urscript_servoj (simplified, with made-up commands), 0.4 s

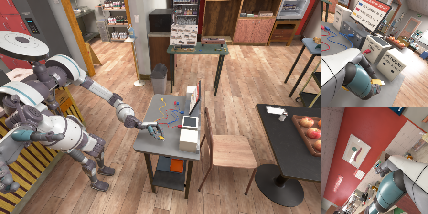R joints 65 1 31 128 -21 -76 66, 606 -568 672, 99 -12 3, -13 -99 5, 119, tips 21 -14 152, 30 130 154, 6 130 155. L joints 39 21 -48 101 -17 -70 131, 778 15 75, 68 -49 -55, -57 -82 3, 4, tips 23 -41 153, 24 -76 154, 9 -56 79. Torso joints 556. Base. Camera 993 -723 1023, -20 74 -65, 98 21 -6
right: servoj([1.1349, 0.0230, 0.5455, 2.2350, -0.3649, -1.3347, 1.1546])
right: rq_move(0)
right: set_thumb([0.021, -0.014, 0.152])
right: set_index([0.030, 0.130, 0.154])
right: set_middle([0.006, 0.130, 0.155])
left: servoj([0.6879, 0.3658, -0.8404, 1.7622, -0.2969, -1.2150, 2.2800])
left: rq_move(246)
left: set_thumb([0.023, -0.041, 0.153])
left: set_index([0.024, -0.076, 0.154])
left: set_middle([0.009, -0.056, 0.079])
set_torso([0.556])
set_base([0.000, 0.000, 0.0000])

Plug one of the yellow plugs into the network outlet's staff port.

right: servoj([1.1330, 0.0223, 0.5455, 2.2343, -0.3644, -1.3334, 1.1546])
left: servoj([0.7489, 0.1894, -0.8403, 1.5956, -0.4744, -1.4524, 2.4210])
left: rq_move(255)
left: set_thumb([0.024, -0.053, 0.149])
left: set_index([0.026, -0.064, 0.151])
set_base([0.000, 0.000, 0.0001])
